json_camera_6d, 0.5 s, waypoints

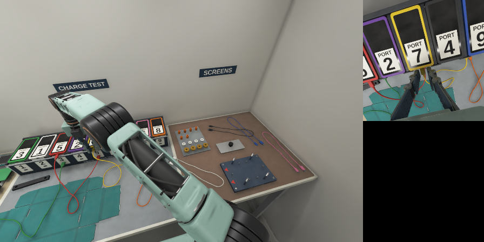R -444 136 724, -1 76 65, 97 -16 20, 24. Base. Camera 699, 0 -76 -65
{"arm": {"position": [-0.444, 0.136, 0.724], "rotation": [-0.253, -0.627, 0.736, 0.967, -0.160, 0.196], "gripper": 0.024}, "base": [0.000, 0.000, 0.000]}

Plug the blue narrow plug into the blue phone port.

{"arm": {"position": [-0.437, 0.124, 0.714], "rotation": [-0.228, -0.634, 0.739, 0.974, -0.143, 0.177], "gripper": 0.024}, "base": [0.000, 0.000, 0.001]}
